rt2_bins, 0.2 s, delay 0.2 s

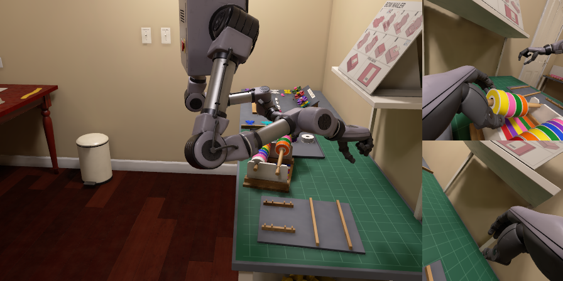R 410 -310 217, 42 0 -91, 88 25 41, 30, tips 15 24 124, 22 69 125, 5 69 126, -11 40 66, -27 38 59. L 335 92 130, -27 -78 -57, -84 47 -26, 55, tips 14 -10 124, 23 -80 125, 5 -80 126, -12 -43 56, -28 -40 51. Base. Camera -200 -1217 670, 16 91 -38, 99 -17 0

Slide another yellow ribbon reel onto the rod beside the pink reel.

0 128 128 128 128 128 128 177 128 128 128 128 128 128 128 128 128 128 128 128 128 128 128 138 149 130 133 125 125 71 128 133 128 129 123 128 128 122 128 128 129 131 128 128 131 128 128 128
